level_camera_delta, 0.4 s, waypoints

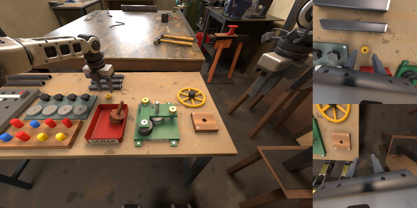R 324 252 298, 0 100 0, 96 0 29, 36. L -242 376 465, 0 100 0, 99 0 -14, 44. Base. Head 0 46. Camera 1234, 0 72 70, 100 0 0

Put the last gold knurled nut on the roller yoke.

R500500500 L500504500501487500500 B500500500 E500499
